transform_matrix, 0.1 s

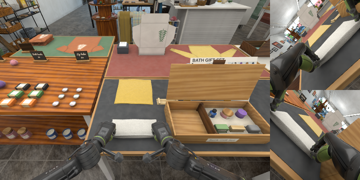R 425 -104 40, 38 0 -92, 89 25 37, 0, tips 17 30 123, 23 45 124, 6 44 124, -10 43 56, -22 42 51. L 425 116 39, 37 -1 -93, -90 25 -36, 0, tips 15 -31 124, 24 -46 124, 6 -46 125, -10 -43 56, -22 -42 51. Base. Head 0 43. Camera 104 0 639, 73 0 -68, 0 -100 0
right matrix: -0.234 0.894 0.382 0.425 0.967 0.255 -0.003 -0.104 -0.100 0.369 -0.924 0.040; gripper: 0.000; thumb: 0.017 0.030 0.123; index: 0.023 0.045 0.124; middle: 0.006 0.044 0.124; ring: -0.010 0.043 0.056; little: -0.022 0.042 0.051
left matrix: -0.239 -0.897 0.373 0.425 -0.967 0.253 -0.010 0.116 -0.085 -0.363 -0.928 0.039; gripper: 0.000; thumb: 0.015 -0.031 0.124; index: 0.024 -0.046 0.124; middle: 0.006 -0.046 0.125; ring: -0.010 -0.043 0.056; little: -0.022 -0.042 0.051
base: 0.000 0.000 0.000
head: 0.000 0.750

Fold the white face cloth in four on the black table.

right matrix: -0.230 0.877 0.422 0.401 0.967 0.255 -0.003 -0.104 -0.110 0.407 -0.907 0.029; thumb: 0.019 0.063 0.109; index: 0.017 0.031 0.116; middle: 0.004 0.031 0.114; ring: -0.010 0.043 0.055; little: -0.021 0.041 0.051
left matrix: -0.234 -0.877 0.420 0.401 -0.967 0.253 -0.010 0.117 -0.097 -0.409 -0.907 0.028; thumb: 0.019 -0.068 0.107; index: 0.017 -0.030 0.117; middle: 0.004 -0.030 0.114; ring: -0.011 -0.043 0.056; little: -0.021 -0.041 0.051
